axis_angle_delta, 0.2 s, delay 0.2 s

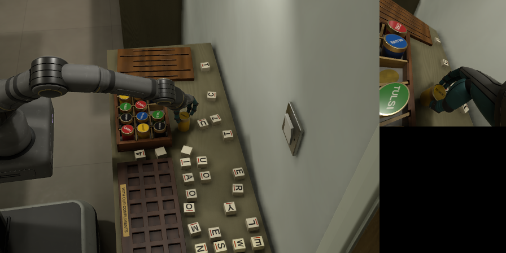R 600 20 58, 0 0 -100, 78 63 0, 41, tips 13 13 105, 18 66 106, 3 66 105. Base. Camera 409 -987 1139, 14 66 -74, 98 -17 3

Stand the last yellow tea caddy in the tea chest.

position: 0.0 0.0 -0.3; gripper: 2.0; thumb: 0.0 0.4 0.0; index: 0.0 -0.5 0.0; middle: 0.0 -0.7 0.0
base: 0.0 0.0 0.0
